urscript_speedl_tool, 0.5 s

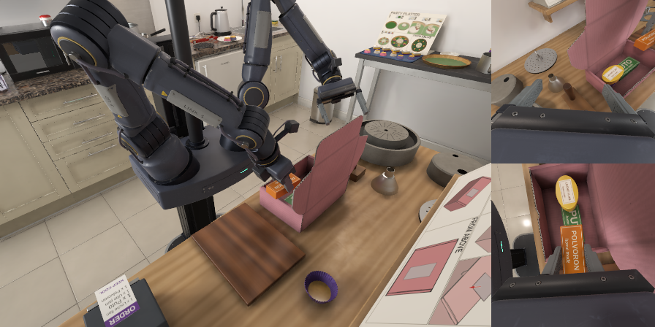R 86 459 527, 37 89 26, 60 -2 -80, 39. L 311 388 764, 19 52 -83, -96 26 -6, 110. Base. Camera 586, -2 60 80, 100 3 0

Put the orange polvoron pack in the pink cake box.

speedl(in_tool([0.024, 0.010, 0.152, 0.12, -0.01, -0.15]), a=5) # right
rq_move(188) # right
speedl(in_tool([-0.001, -0.001, 0.000, 0.00, 0.00, 0.00]), a=5) # left
rq_move(0) # left
set_base([0.000, 0.000, 0.000])
